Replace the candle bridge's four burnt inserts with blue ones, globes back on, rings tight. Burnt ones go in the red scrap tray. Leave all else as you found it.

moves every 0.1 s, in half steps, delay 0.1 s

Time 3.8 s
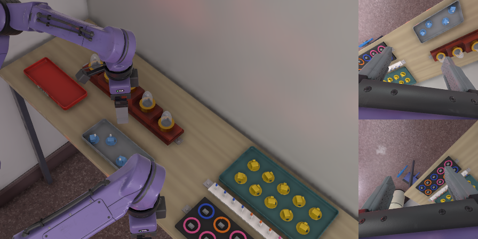C553 R492725346500600500489500599094e420693307 L475735438500600500489500599094e402693476

B500500453
R499500504 B500500463
L499500504 B500500474
R501500504 B500500485
R502498506 B501500497
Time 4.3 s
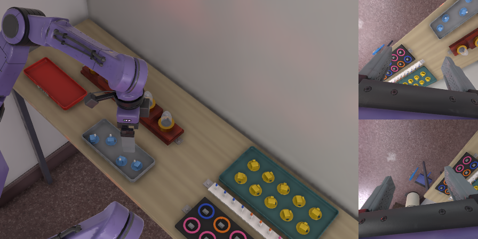C553 R484725325500600500505500600094e407693298 L482734418500600500505500600094e415693468

L499500504 B505500512
R501500504 B512500529
R504502505 B519501546
L506504506 B525501559
B528502568
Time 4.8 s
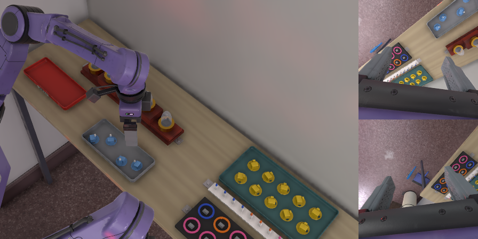C553 R491725333501600500499500600094e417693302 L483734426500600500498500600094e414693471

R504500505 B530502571
L497498503 B530502572
B528502566
B525501558
B519501545
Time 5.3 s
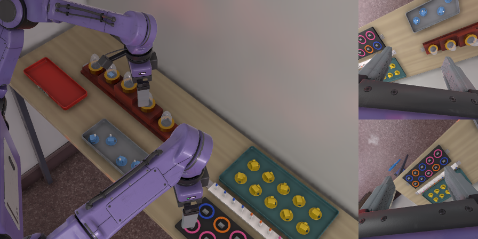C553 R515725370500600500474500597094e451693321 L485735458500600500474500596094e406693484

L499498496 B513501529
R496498493 L498498494 B505500514
L497496492
R495498491
L498498494
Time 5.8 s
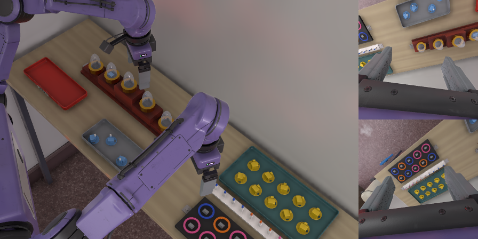C553 R522725385500600500465500594094e462692330 L483735470500600499465500594094e402693488

hold
hold
hold
hold
hold
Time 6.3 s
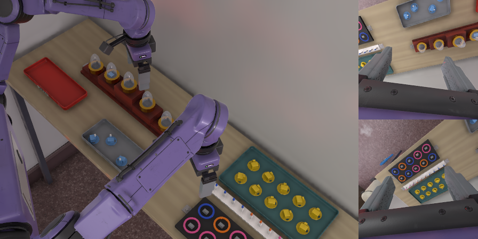C553 R522726385500600500465500594094e462692329 L483735469500600500465500594094e402693488

hold
hold
hold
L509520508500520500500
L515542514500544500500
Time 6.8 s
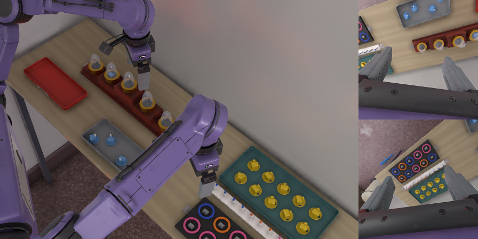C553 R521725384500600500465500594094e462692329 L483735469500600500465500594094e402693488

L523562520500580500500
L527568523500608500500e531558555
L527570525500630500500e534570558
L525568523500638500500e534576556
L525568523500640500500e533576548
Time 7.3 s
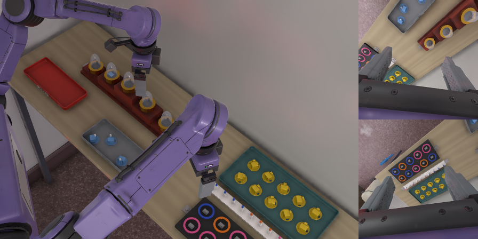C553 R521725384500600500465500594094e462692329 L488746473500600500522500598094e408702496

L524568521502642499468e531576542
L524568521499642498500e529576537
L524570521500642500500e527578531
L525568523500640500500e526580527
L524570521500640500500e527582523
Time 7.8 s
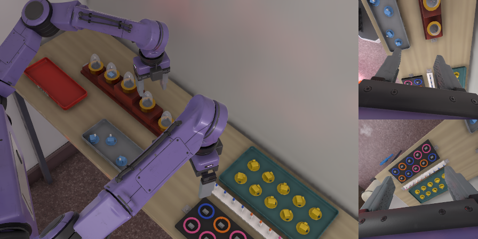C553 R521725384500600500465500594094e462692329 L493761477500600500595500530062e415718505

L524568521499642498500
L524570521499642498500
L524568521501642497500e520578510
L524570521502642499500e522576503
L524570521502640499500e521576499
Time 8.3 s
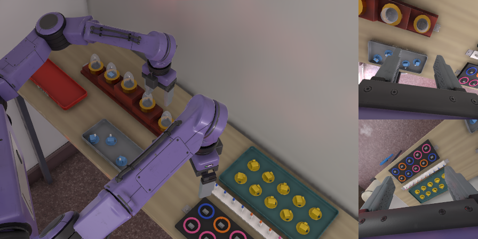C553 R521725384500600500465500594094e462692329 L498775482500600500574500433062e420734509

L524570521500636500500e520574495
L523568520500612500500
L521564518500584500500
L513544514500548500500
L506522506499524498500
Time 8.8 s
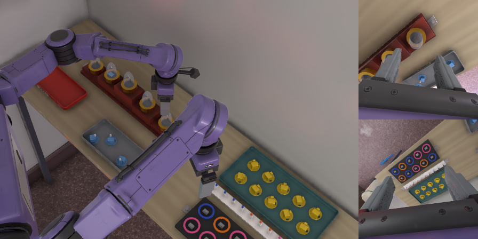C553 R521725384500600500465500594094e462693329 L503790486499600500493500400062e424749508

hold
hold
hold
hold
L503526501
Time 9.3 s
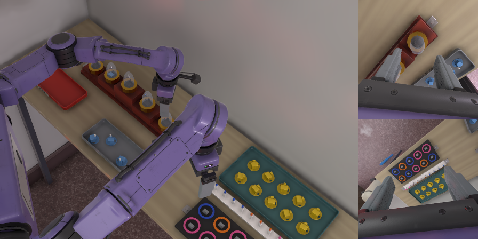C553 R521725384500600500465500594094e462693329 L504793487500600500482500402062e424751508

L503552501500498500500
L501570502e498536501
L501572502e499542498
L501566502
L501562502
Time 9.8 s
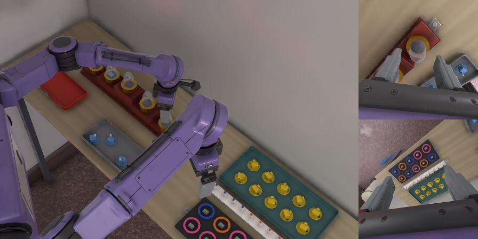C553 R521725384500600500465500594094e462693329 L504802487500600500483500401062e423756508

L498556501
L500548500
L500538500
L500530500
L500518500
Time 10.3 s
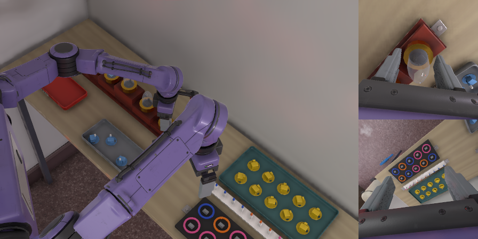C553 R521725384500600500465500594094e462692329 L504814488500600500483500401062e423762507

hold
hold
hold
L499500498500500500460
L499500498500500500460
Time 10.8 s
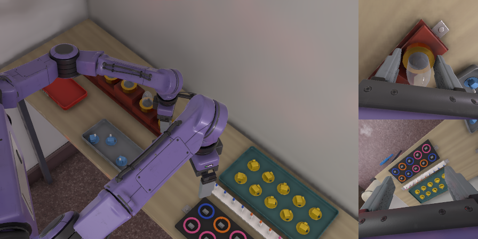C553 R521725384500600500465500594094e462692329 L505816488500600500483500401062e423763507

L499500498500500500460
L500500500500500500490
L500500500500494500490
L500500500500470500490
L500500500500438500500e503492501
L500500500500402500500
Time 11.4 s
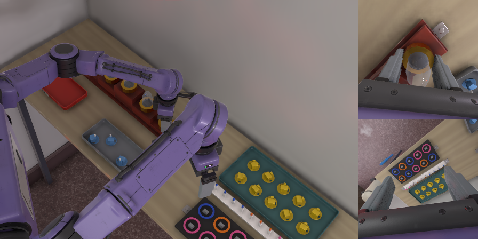C553 R521725384500600500465500594094e462692329 L504816488500600500491500400054e423762507

L500500500500376500500e501488502
L500500500500364500500
L499500498500360500500e503484501
L499500498500360500500
L501500497500358500500e502482499
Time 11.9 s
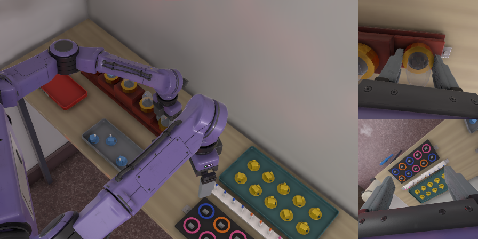C553 R521725385500600500465500594094e462692329 L504816488500600500573500432054e423759508

Re500500500 L501500497500358500500
L501500497500358500500
L501500497500360500500
L501500497500360500500
L501500497500360500500e502472499
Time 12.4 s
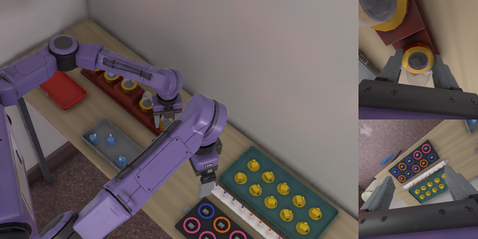C553 R521725385500600500465500594094e462693329 L504816488500600500596500529054e423755508

L503500497499358498500
L503500497499358498500e502484499
L504500499499358498500
L504500499499360498500
L504500499499360498500e503478497
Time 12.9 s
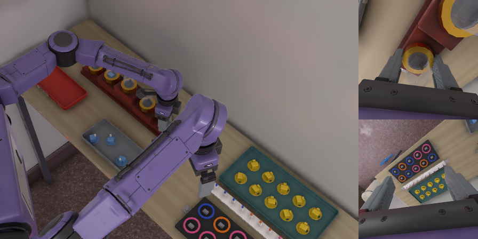C553 R521725385500600500465500594094e462692329 L504816488499600500524500597054e424749508

L504500499499360498500
L504500499499358498500
L504500499499358498500e504474494
L504500501499358498500
L504500501501360497500e506476492
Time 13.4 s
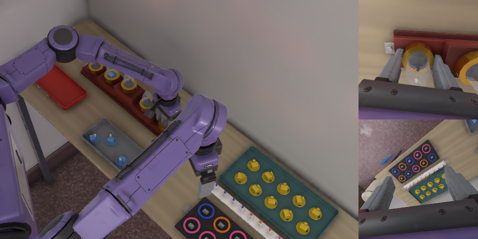C553 R521725384500600500465500594094e462692329 L504816487499600500428500570054e425744507

L504500501502362499500
L504500501502376499500e503476491
L503500501501396497500
L503500501502432499500
hold
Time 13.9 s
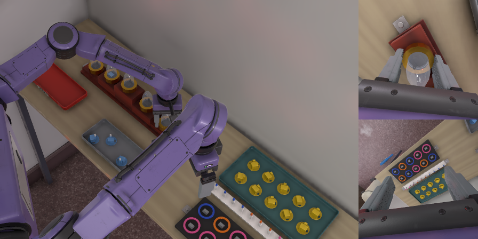C553 R521725384500600500465500594094e462692329 L504816487500600499401499486054e426738505

hold
hold
hold
L503500501502500499510
L503500501502500499507
hold
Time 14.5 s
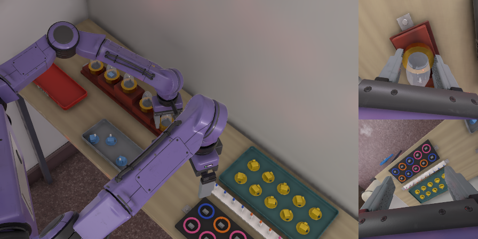C553 R521725384500600500465500594094e462692329 L504816488500600500403499477064e426737504

hold
L499500498500518500500
L500500500500546500500e496512506
L498500501500580500500
L498500501500610500500e496530512
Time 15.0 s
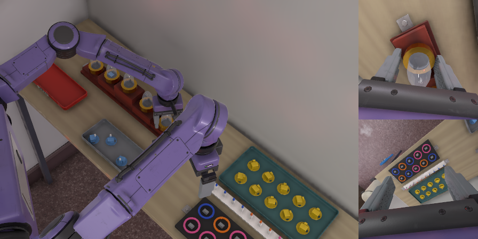C553 R521725384500600500465500594094e462692329 L505816487500600500401500486061e426738504

L500500500500628500500
L500500500500638500500
L500500500500640500500e496526508
L500500500500642500500
L500500500500642500500e496534508
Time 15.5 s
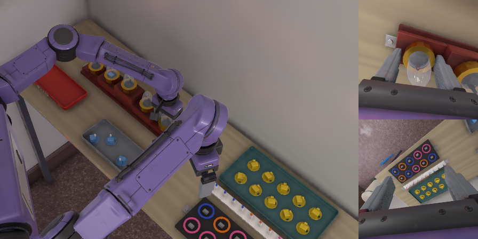C553 R521725384500600500465500594094e462692329 L505816488500600500428500569061e425743506

L500500500500640500500
L498500501500640500500
L498500501500640500500e497526505
L500500500502642499500
L500500500502640499500e499526503
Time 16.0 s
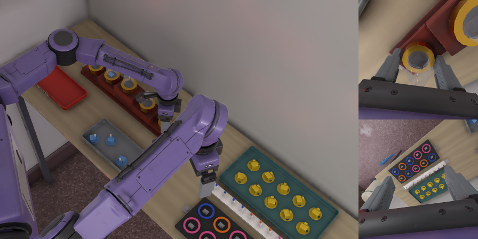C553 R521725384500600500465500594094e462692329 L504816488500600499523500597061e424748508

L500500500502640499500
L500500500500640500500e498526501
L500500500501642502500
L500500500500642500500e497530499
Re500500500 L500500500502642499500
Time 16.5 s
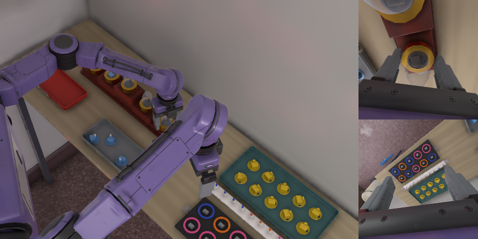C553 R521725384500600500465500594094e462693329 L505816488500600500595500530061e423754508

L500500500500640500500
L500502500500640500500
L500500500500640500500
L500500500500640500500e497518499
L500498500502640499500
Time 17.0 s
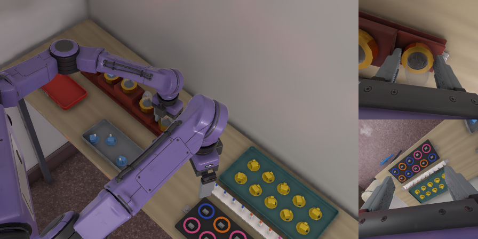C553 R521725384500600500465500594094e462693329 L505816488500600500574500433061e423759508

L500500500500632500500e499524496
L499500498500618500500
L499500498500588500500
L500500500500550500500
hold
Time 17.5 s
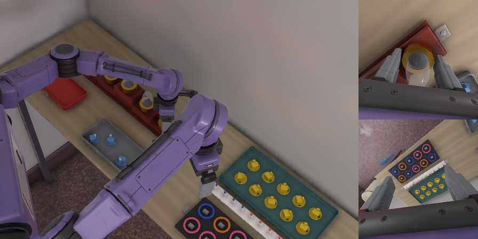C553 R521725384500600500465500594094e462693329 L505816487500600500492500400061e423762507

hold
L500500500500500500460
L500500500500500500460
L498500501500500500460
L498500501500500500490
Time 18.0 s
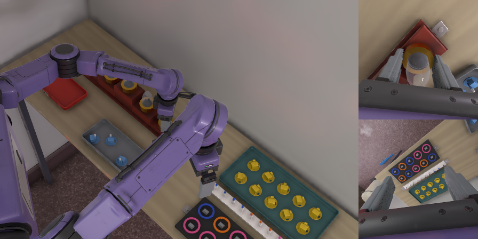C553 R521725384500600500465500594094e462693329 L505816488500600500483500401054e423762507

L500500500500484500490
L500500500500454500490e498498501
L500500500500420500500
L500500500500390500500e499488503
L499500498500372500500
L499500498500362500500e499484503
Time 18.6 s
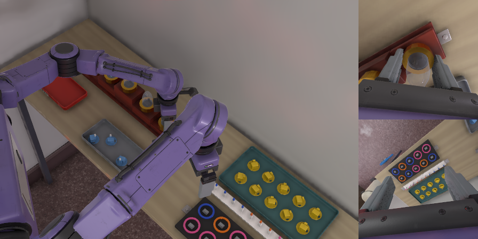C553 R521725384500600500465500594094e462693329 L505816488500600500521500402054e423761507

L499500498500360500500
L499500498500358500500e501482502
L499500498500358500500
L501500497500358500500e499478503
L501500497500360500500
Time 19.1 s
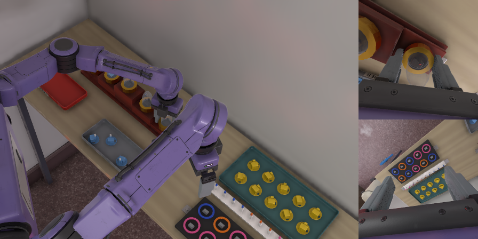C553 R521725385500600500465500594094e462692329 L504816488500600500595500468054e423757508

L501500497500360500500e500480500
L503500497500360500500
L503500497500358500500e503480497
L503500497500358500500
L503500497500358500500e503478497
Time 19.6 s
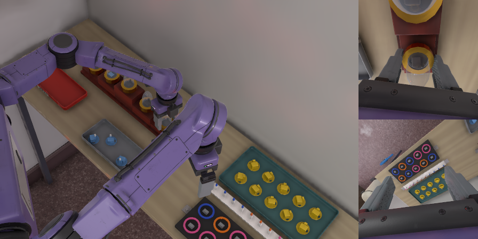C553 R521725385500600500465500594094e462693329 L504816488500600500576500565054e423752508

L503500497500360500500
L506500498500360500500e504476494
L506500498500360500500
L506500498500358500500e503480495
L506500500500358500500
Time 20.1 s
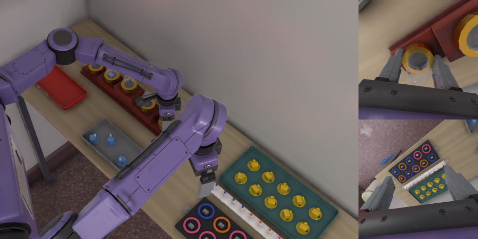C553 R521725384500600500465500594094e462692329 L504816488500600500483500599054e424746507

L504500501500358500500
L504500501500358500500e504476492
L504500501500358500500
L504500501500368500500
L504500501500384500500e505478490
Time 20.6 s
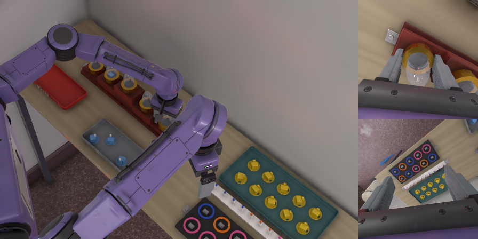C553 R521725384500600500465500594094e462692329 L504816487500600500406500535054e425741506

L503500501500414500500
L503500501500450500500
hold
hold
hold
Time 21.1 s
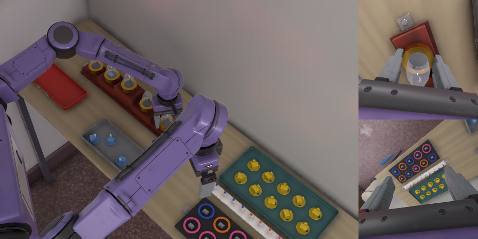C553 R521725384500600500465500594094e462693329 L504816487500600500403499478054e426738505

hold
L503500501500500500510
L503500501500500500507
hold
hold
L500500500500518500500
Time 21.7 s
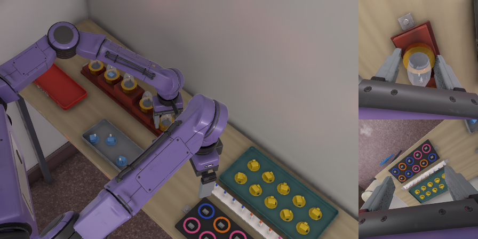C553 R521725384500600500465500594094e462692329 L505816488499600500403499477061e426738504

L498500501500546500500
L498500501500582500500e494516508
L500500500500610500500
L500500500500628500500e491528511
L500500500500638500500
